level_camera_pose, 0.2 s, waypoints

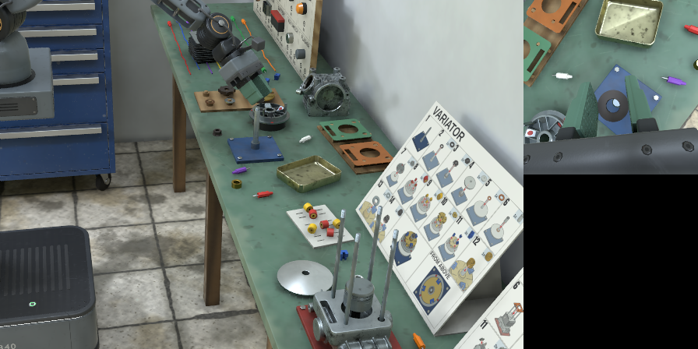R 38 790 1752, 62 69 -38, -52 -1 -86, 32. Base. Camera 946, 3 50 87, 100 -6 0
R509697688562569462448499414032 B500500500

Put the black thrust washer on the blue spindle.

R510700687562569462448499414000
